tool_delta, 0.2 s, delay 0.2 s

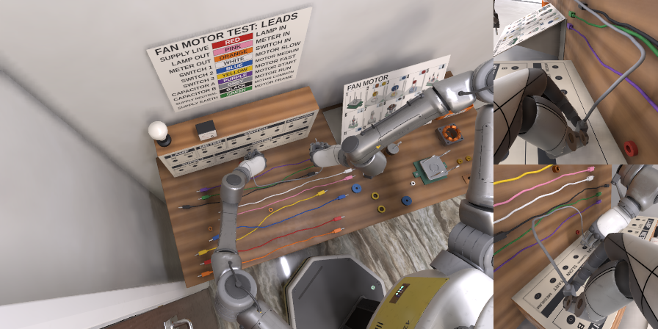R 244 992 415, -2 64 77, -90 32 -29, 1, tips 17 38 134, 17 62 135, 7 49 67, -11 46 60. L 6 1121 429, -22 67 71, -95 0 -30, 1, tips 17 -39 134, 17 -62 135, 7 -49 67, -11 -47 60. Base. Camera 1187, -1 94 33, 100 1 0

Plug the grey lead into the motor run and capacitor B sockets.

R500500500500500500499t501513496i502487495m500500500r500499501 L498500503500500500499t502479493i503519492m500500500r500500500 B500500500
